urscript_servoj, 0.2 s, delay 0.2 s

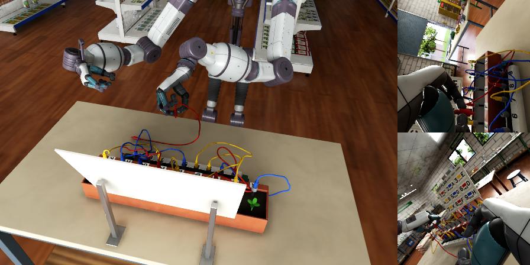R joints 30 29 24 77 97 -89 7, 654 -442 216, -9 97 -24, 99 10 4, 13, tips 24 35 134, 26 81 135, 9 54 93. L joints 60 6 -51 90 4 -74 -5, 813 -127 227, 54 35 -76, -65 75 -11, 1, tips 22 -39 133, 28 -65 136, 8 -56 79. Torso joints 552. Base. Camera 1589 101 861, -74 -13 -66, -21 98 4
servoj([0.5240, 0.5102, 0.4160, 1.3436, 1.6982, -1.5565, 0.1261]) # right
rq_move(228) # right
set_thumb([0.024, 0.035, 0.134]) # right
set_index([0.026, 0.081, 0.135]) # right
set_middle([0.009, 0.054, 0.093]) # right
servoj([1.0532, 0.1040, -0.8964, 1.5759, 0.0749, -1.2845, -0.0857]) # left
rq_move(253) # left
set_thumb([0.022, -0.039, 0.133]) # left
set_index([0.028, -0.065, 0.136]) # left
set_middle([0.008, -0.056, 0.079]) # left
set_torso([0.552])
set_base([0.000, 0.000, 0.0000])

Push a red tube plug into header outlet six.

servoj([0.6418, 0.5063, 0.2933, 1.2026, 1.6392, -1.5792, 0.0164]) # right
set_index([0.026, 0.082, 0.135]) # right
set_middle([0.009, 0.055, 0.092]) # right
servoj([1.0439, 0.0777, -0.9129, 1.3630, 0.0206, -1.1082, -0.0408]) # left
rq_move(254) # left
set_thumb([0.026, -0.056, 0.126]) # left
set_index([0.031, -0.049, 0.126]) # left
set_base([0.000, 0.000, 0.0001])
